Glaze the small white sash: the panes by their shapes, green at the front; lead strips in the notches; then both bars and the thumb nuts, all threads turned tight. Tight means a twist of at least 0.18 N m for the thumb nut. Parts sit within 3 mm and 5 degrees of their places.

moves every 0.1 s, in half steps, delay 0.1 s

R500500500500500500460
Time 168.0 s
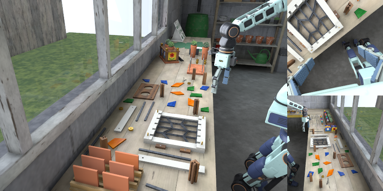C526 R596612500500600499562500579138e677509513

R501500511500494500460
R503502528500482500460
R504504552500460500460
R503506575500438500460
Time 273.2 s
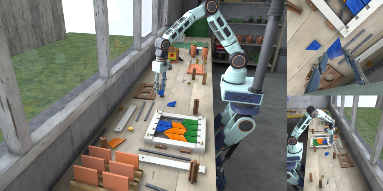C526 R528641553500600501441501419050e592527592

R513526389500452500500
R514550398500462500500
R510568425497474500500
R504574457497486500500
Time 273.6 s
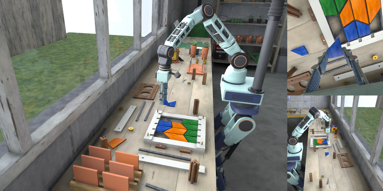C526 R531649530500600501470501404050e583534583

R501560480499494502500
R499542494
R502518501
R500506503
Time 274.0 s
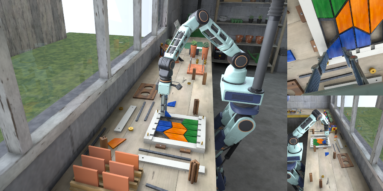C526 R531661526500600500475500403050e579539580

hold
R500500500
R500500500
R500508500
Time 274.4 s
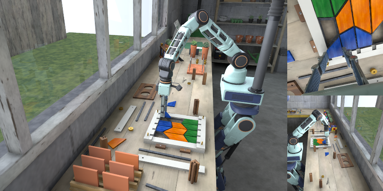C526 R531661526500600500475500403050e579539580

R500516500
R498522499
R500522500
R500518500
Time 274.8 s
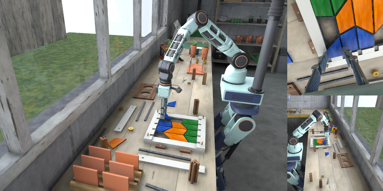C526 R531665526500600500475500403050e577541579

R500512500
R500506500
hold
hold
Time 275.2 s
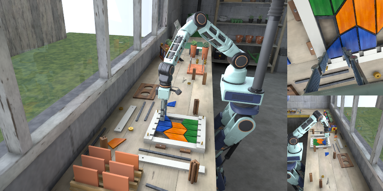C526 R531667526500600500475500403050e576542579

hold
R500500500500500500514
hold
hold
hold
